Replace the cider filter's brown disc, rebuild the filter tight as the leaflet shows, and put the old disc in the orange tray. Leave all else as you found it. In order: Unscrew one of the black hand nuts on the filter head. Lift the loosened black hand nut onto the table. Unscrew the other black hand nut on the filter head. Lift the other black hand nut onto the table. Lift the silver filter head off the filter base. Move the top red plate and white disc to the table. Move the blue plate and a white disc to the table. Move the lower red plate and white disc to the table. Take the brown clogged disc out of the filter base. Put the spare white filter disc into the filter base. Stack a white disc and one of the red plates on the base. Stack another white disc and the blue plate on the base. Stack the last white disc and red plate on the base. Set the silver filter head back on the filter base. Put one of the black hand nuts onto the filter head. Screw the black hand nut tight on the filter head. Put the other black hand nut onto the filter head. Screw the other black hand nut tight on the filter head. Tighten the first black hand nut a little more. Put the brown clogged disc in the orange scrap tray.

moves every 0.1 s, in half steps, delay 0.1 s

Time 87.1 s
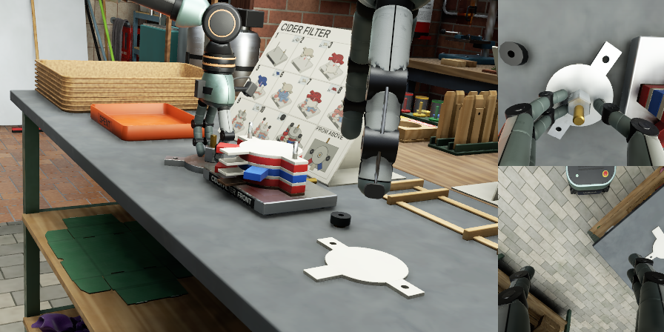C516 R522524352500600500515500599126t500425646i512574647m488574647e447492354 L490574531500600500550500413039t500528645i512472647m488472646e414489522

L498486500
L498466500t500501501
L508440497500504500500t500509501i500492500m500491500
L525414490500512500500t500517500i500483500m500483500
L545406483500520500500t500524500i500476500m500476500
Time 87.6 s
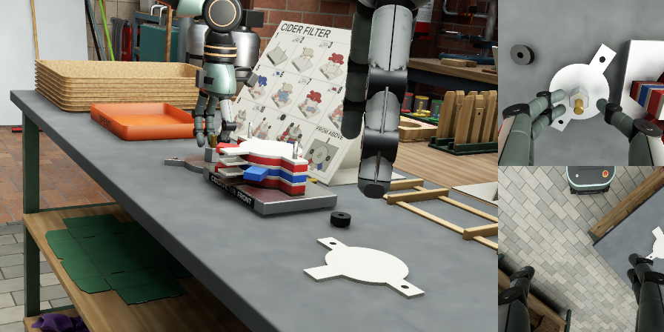C516 R522524352500600500515500599126t500425646i512574647m488574647e447492354 L491565531500600500547500412050t500534646i512467647m488467646e415481527

L562412478500528500500t500526500i500473500m500473500
L574434467500536500500t500521500i500478500m500478500
L583468451500546500500t500514499i500487499
L571490426500552500500i500494499
L540494400500552500500
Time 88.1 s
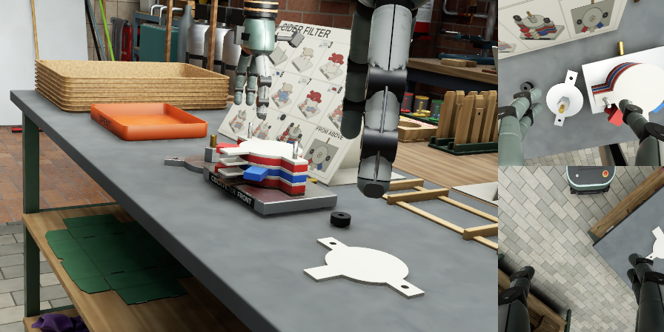C516 R522524352500600500515500599126t500425646i512574647m488574647e447492354 L511549522500600499515499401113t500566646i512435647m488435647e432491514

L512496399502544500500t500501500
L499496416502536498500m500499500
L496498440500526500500
L496500462500516500500
L499500482500506500500
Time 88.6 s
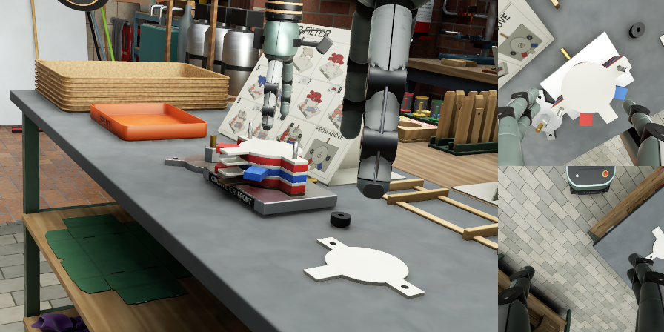C516 R522524352500600500515500599126t500425646i512574647m488574647e447492354 L514548500500600500480500402116t500567645i512434647m488434647e435500503

L499500492
hold
L496496498
hold
L496506500
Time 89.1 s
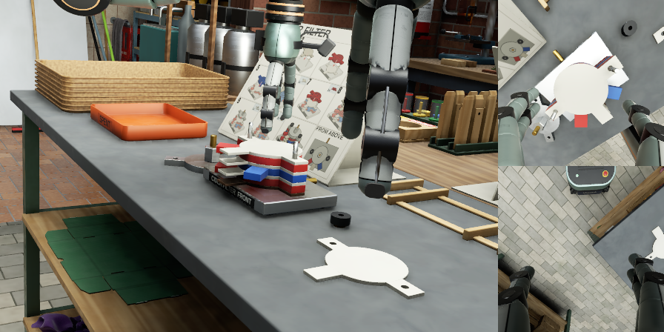C516 R522524352500600500515500599126t500425646i512574647m488574647e447492354 L514549499500600500479500402116t500567645i512434647m488434647e435500503

L498524500
L496540498
L496548498
L498546498t500491500i500508500m500508500
L498530498t500487500i500512500m500511500
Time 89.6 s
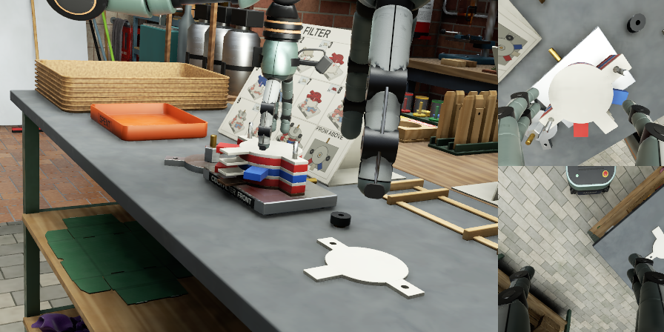C516 R522524352500600500515500599126t500425646i512574647m488574647e447492354 L514558499499600500479500402116t500567645i512434647m488434647e434503499

L498516498i500512500m500511500
L496510498t500493500i500505500m500510500
Lt500491502i500511501m500509501
L498502498t500474501i500523501m500520501
L498502498498500500500t500460497i500533499m500531499
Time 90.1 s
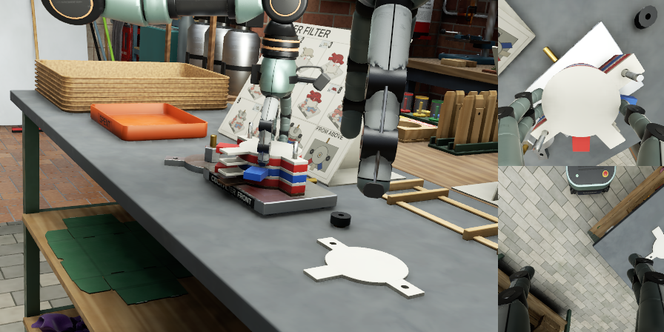C516 R522524352500600500515500599126t500425646i512574647m488574647e447492354 L514562499500600500479500402097t500558646i512444646m488444647e434504498

Lt500460497
L496502500500500500500t500456494i500536497m500534497
hold
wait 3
L498490500
L498478500
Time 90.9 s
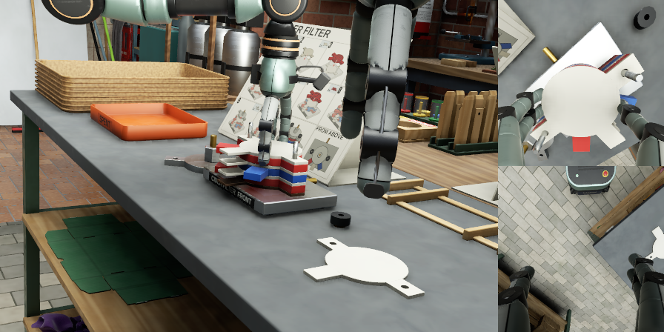C516 R522524352500600500515500599126t500425646i512574647m488574647e447492354 L514562498500600500479500402095t500557646i512445647m488445647e434504499

L498466498
L496458498
L496456498
L498456498
L498466498
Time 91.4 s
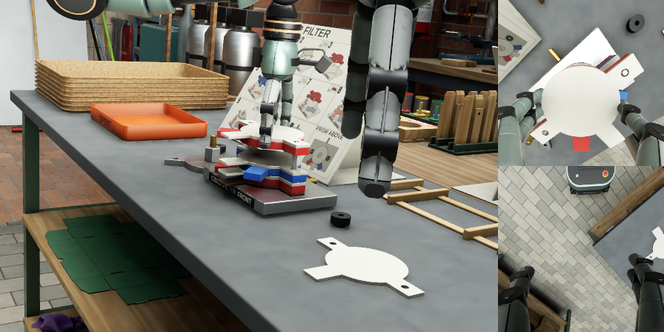C516 R522524352500600500515500599126t500425646i512574647m488574647e447492354 L514553499500600500479500402095t500557646i512445647m488445647e435501502

L498472500
hold
L496492498
hold
hold
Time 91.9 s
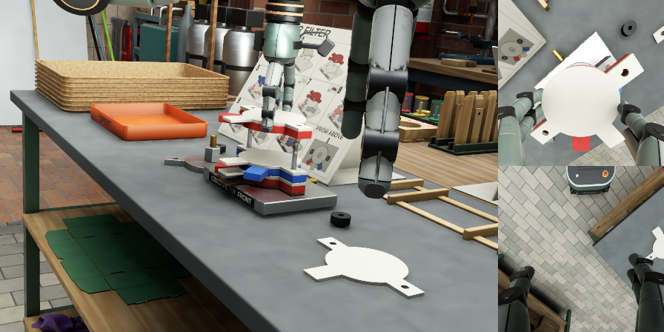C516 R522524352500600500515500599126t500425646i512574647m488574647e447492354 L514549499500600500479500402095t500557646i512445647m488445647e435500503

L482490495500504500500
L465484490500506500500
L435488482500512500500
L409502474500518500500
L396520471500520500500
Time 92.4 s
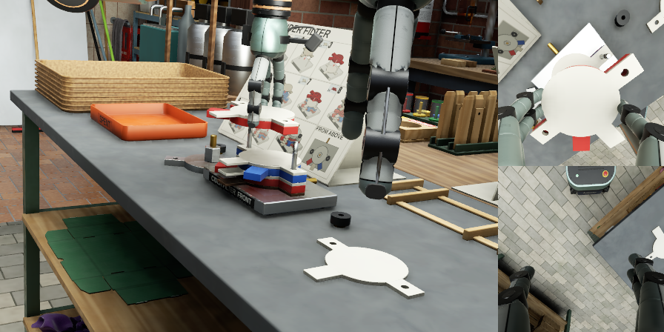C516 R522524352500600500515500599126t500425646i512574647m488574647e447492354 L504547496500600500472500404095t500557646i512445647m488445647e424498511

L394532469500520500500
L396540469500518500500
L404546472498518502500
L429568480498514502500
L461588489
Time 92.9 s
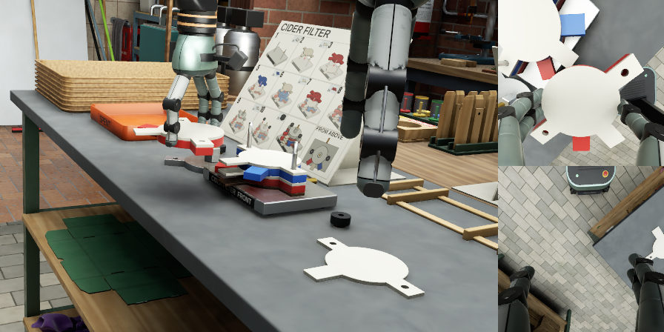C516 R522524352500600500515500599126t500425646i512574647m488574647e447492354 L478559488500600500455500411095t500557646i512445647m488445647e403494518

L482584493500502500500
L490564495500502500500t500467498i500528499m500526499
L496538498t500489501i500509501m500509501
L498520500t500501500i500499500m500499500
L498506500t500502500i500498500m500498500
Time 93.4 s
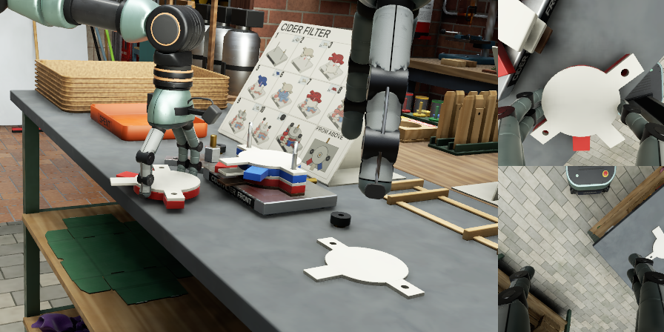C516 R522524352500600500515500599126t500425646i512574647m488574647e447492354 L474577487500600500453499412097t500559646i512444647m488445647e398504507

Lt500502500i500497500m500497500
Lt500503500i500496500m500496500
Lt500510499i500490500m500489500
Lt500507500i500493500m500492500
Lt500504500
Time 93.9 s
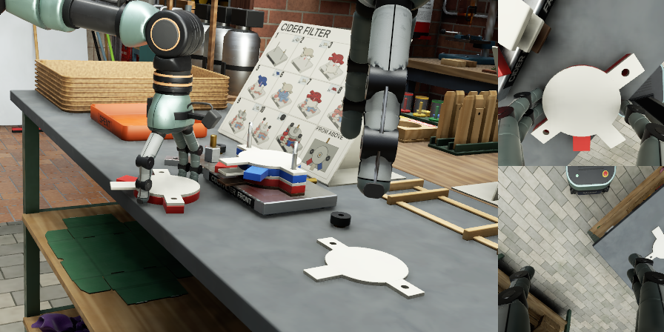C516 R522524352500600500515500599126t500425646i512574647m488574647e447492354 L474578487500600500453500412113t500567645i512436647m488436647e398504507

Lt500499500
L498494498
L500474498
L504448500500506500500
L524424506500526500500
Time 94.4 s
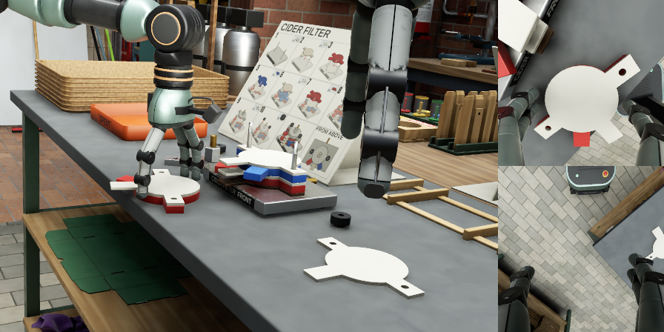C516 R522524352500600500515500599126t500425646i512574647m488574647e447492354 L475572487500600500452500412116t500567645i512434647m488434647e399501511

L547414513500548500500
L569426518500568500500
L581448521500582500500
L587460522500588500500
L587466524500588500500
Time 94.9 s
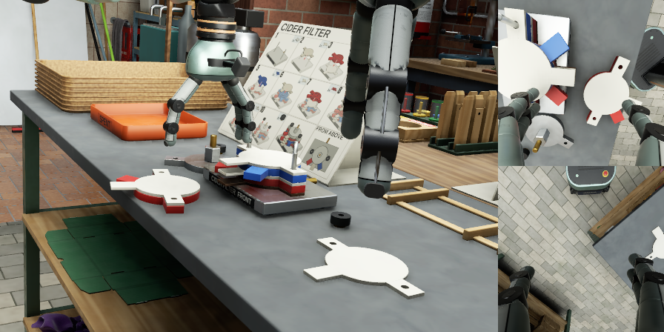C516 R522524352500600500515500599126t500425646i512574647m488574647e447492354 L494555493500600499408500460116t500567645i512434647m488434647e417499512

L583470523500586500500
L575472519502578498500
L565476516502568498500
L541484511502546498500
L520490505500526498500
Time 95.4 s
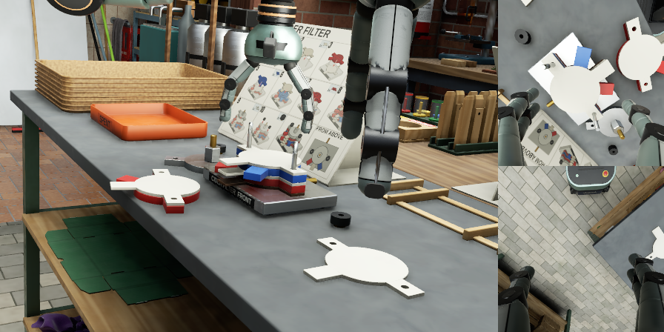C516 R522524352500600500515500599126t500425646i512574647m488574647e447492354 L513549498499600500403500523116t500567645i512434647m488434647e434500503

L506494502
hold
L498496498502500500500
L498496498
L498498498
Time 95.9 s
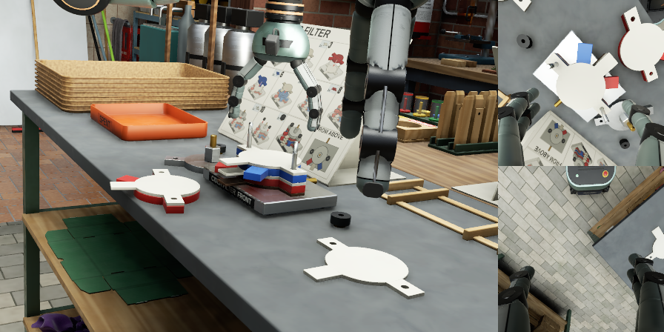C516 R522524352500600500515500599126t500425646i512574647m488574647e447492354 L514548498500600500404500528116t500567645i512434647m488434647e435500503

hold
hold
L496510500
L498532500
L498554498
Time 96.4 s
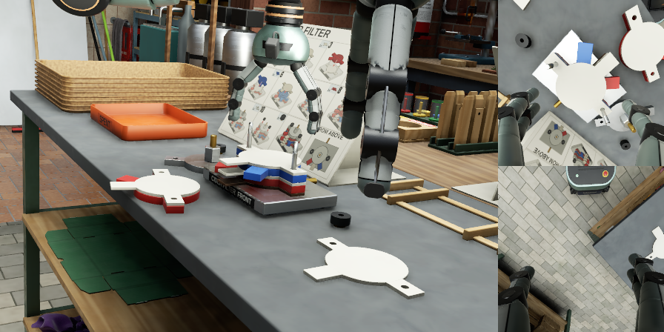C516 R522524352500600500515500599126t500425646i512574647m488574647e447492354 L514552499500600500404500528116t500567645i512434647m488434647e435501501

L498566498t500499500i500501500
L496562498t500491500i500509500m500509500
L496544498t500488500i500512500m500511500
L498524498500500498500t500490500i500512500m500511500
L498512498t500495500i500500499m500509500
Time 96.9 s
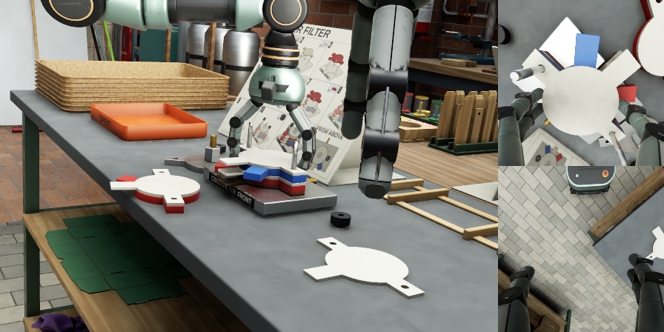C516 R522524352500600500515500599126t500425646i512574647m488574647e447492354 L514566499500600500404500528099t500559645i512444646m488443647e435505497

L496506500t500489502i500510501m500510501
L496504500t500472501i500523501m500521501
Lt500460497i500533499m500531499
Lt500460497m500531499
Lt500456494i500536497m500535497
hold
